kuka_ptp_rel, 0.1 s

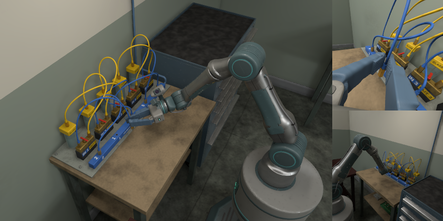R joints 4 31 116 119 57 31, 683 140 127, 69 69 -24, 70 -71 -3, 7. Torso joints 27. Base. Camera 175 866 1051, 30 -65 -70, -90 -44 3

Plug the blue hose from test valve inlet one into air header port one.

PTP_REL {A1 -1.53, A2 1.73, A3 -1.50, A4 4.50, A5 0.52, A6 -3.46}
GRIP(0.0)
